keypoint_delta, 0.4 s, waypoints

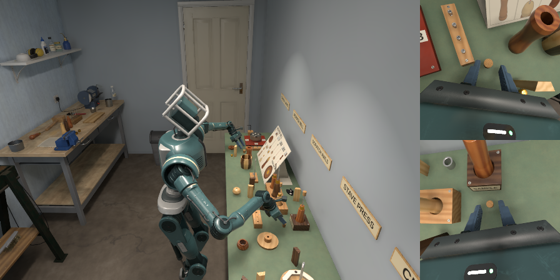R 370 1015 1059, 58 81 8, 14 0 -99, 37. L 249 1018 1915, 53 78 -33, -54 1 -84, 42. Base. Camera 1076, -1 45 89, 100 2 0

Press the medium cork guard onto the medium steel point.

R515542504500499500499500500 L500500501500500498501500498
